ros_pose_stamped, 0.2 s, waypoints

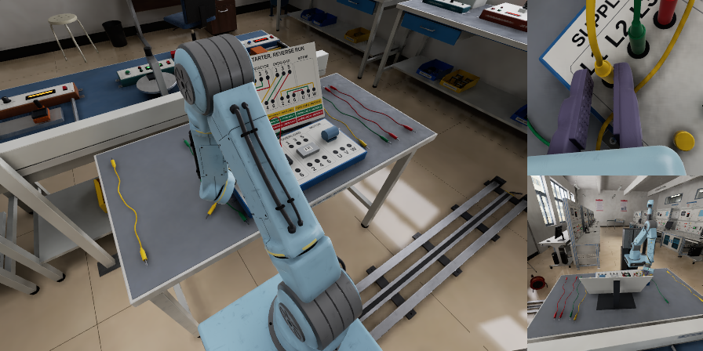R 534 -68 865, 63 -54 -56, -65 -76 1, 19. Base. Head -32 49. Camera 6 144 1481, 56 -34 -76, -52 -85 0
pose: {position: {x: 0.5337, y: -0.0684, z: 0.8645}, orientation: {x: 0.831, y: -0.303, z: 0.438, w: 0.163}}
gripper: {position: 0.0186}
base: {forward: 0.0000, left: 0.0000, turn_left: 0.000}
head: {pan: -0.553, tilt: 0.859}

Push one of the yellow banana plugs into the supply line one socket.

pose: {position: {x: 0.5328, y: -0.0679, z: 0.8655}, orientation: {x: 0.831, y: -0.303, z: 0.437, w: 0.162}}
gripper: {position: 0.0255}
